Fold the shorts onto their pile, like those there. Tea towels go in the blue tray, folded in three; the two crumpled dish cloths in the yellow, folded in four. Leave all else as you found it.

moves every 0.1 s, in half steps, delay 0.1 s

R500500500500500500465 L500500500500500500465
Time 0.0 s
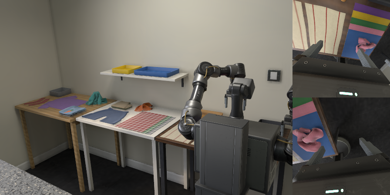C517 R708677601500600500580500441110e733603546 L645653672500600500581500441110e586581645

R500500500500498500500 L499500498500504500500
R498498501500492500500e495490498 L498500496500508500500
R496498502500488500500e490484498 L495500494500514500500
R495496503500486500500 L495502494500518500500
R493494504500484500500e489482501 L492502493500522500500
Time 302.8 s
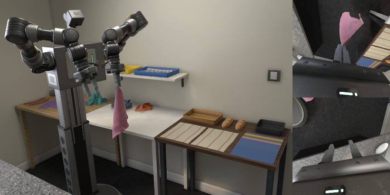C517 R434585559529594484582466454047e354504564 L458591620512596476561512578001e490502678

hold
hold
hold
hold
hold
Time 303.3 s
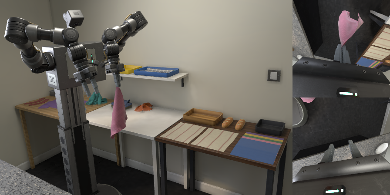C517 R434585559529594483582466454047e354504564 L458591620512596475561512578001e490502678

hold
hold
hold
hold
hold
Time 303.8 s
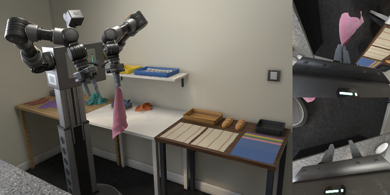C517 R434584560530594483582466454047e354504564 L458591621512596475561512578001e490502678

hold
hold
hold
hold
hold
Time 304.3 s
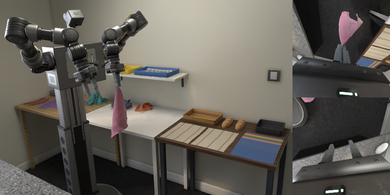C517 R434585560530594483582466454047e354504564 L458591621512596475561512578001e490502678

hold
hold
hold
hold
hold
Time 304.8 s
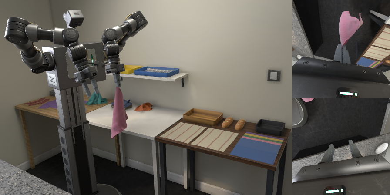C517 R434585560529594483582466454047e354504564 L458591621512596475561512578001e490502678

hold
hold
hold
hold
hold
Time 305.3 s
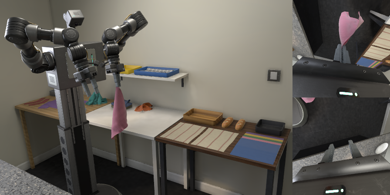C517 R434585560530594483582466454047e354504564 L458591621512596475561512578001e490502678

hold
hold
hold
hold
hold
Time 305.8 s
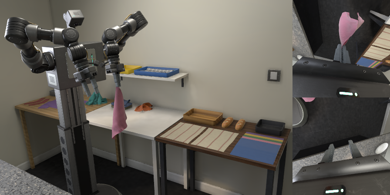C517 R434585560530594483582466454047e354504564 L458591621512596475561512578001e490502678

hold
hold
hold
hold
hold
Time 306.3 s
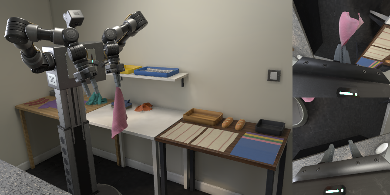C517 R434585560530594483582466454047e354504564 L458591621512596475561512578001e490502678

hold
hold
hold
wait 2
B500500503
B500500508
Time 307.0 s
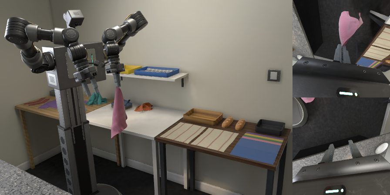C517 R434585560530594483582466454047e354504564 L458591621512596475561512578001e490502678

B500500515
B500500522
R504500503 B500500529
L504500503 B500500535
B500500541
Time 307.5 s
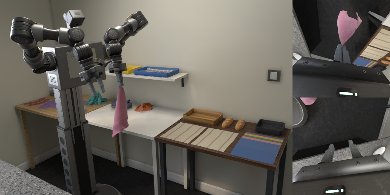C517 R442585563531594485585466460047e362504563 L462591626513596476556512582001e491502685

B500500546
R501498502 B500500552
L499500503 B500500557
R502498504 B500500561
B500500566
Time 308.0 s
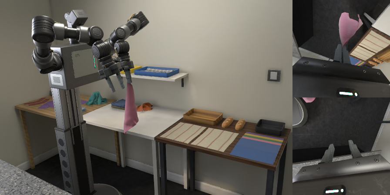C517 R466585578533594491591466475047e387504564 L474591643517596479541512590001e492502707

B500500570
L501498502500498500500 B500500574
B500500577
L499498503 B500500581
R499500503 B500500582
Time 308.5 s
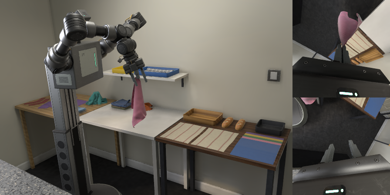C517 R495585607534594500594466500047e423504573 L486591672522596484515512598001e486502738

B500500583
B500500586
B500500587
B500500587
B500500586
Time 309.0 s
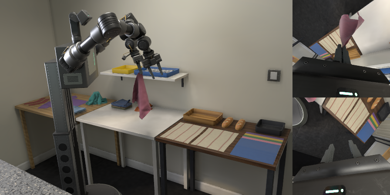C517 R518585650532594510590466529047e460504595 L490591709526596492484512598001e469502772

B500500587
B500500585
B500500584
B500500580
B500500578
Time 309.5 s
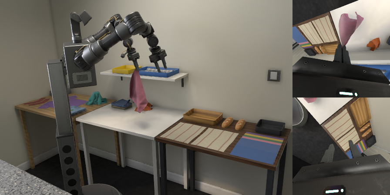C517 R527585699527594520576466556047e489504628 L481591746527596501454512588001e442502798

B500500576
B500500572
B500500569
B500500563
B500500558
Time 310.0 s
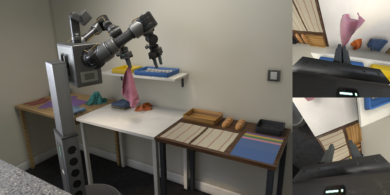C517 R521585741521594526558466574047e505504663 L465591774526596508432512572001e413502814

B500500553
L501500497 B500500549
R501500497 L501500497 B500500543
R501500497 B500500536
B500500530
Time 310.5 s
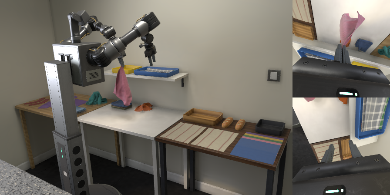C517 R511585769515594530542466584047e510504689 L449591790524596513419512558001e390502819

B500500524
R501498497 B500500518
R503498496 L503500496 B500500511
B500500506
hold
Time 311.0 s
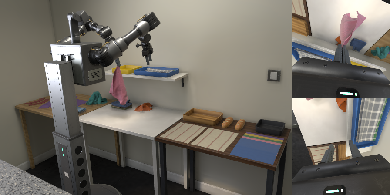C517 R505584780513594531535466587047e510504700 L441591796523596515415512551001e381502820

hold
hold
hold
hold
hold
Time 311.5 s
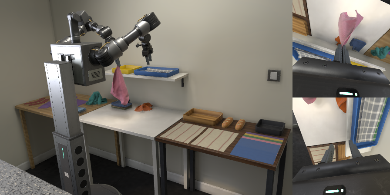C517 R505584780513594531535466587047e510504700 L441591796523596515415512550001e380502820

hold
hold
hold
hold
hold
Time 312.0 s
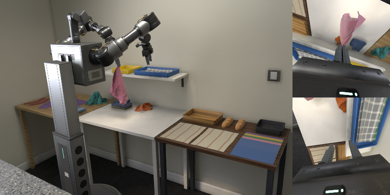C517 R505584780513594531535466587047e510504700 L441591796523596515415512550001e381502820

hold
hold
hold
hold
hold
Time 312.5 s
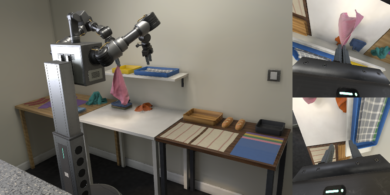C517 R505584780513594531535466587047e510504700 L441591796523596515415512550001e381502820

hold
hold
hold
hold
hold
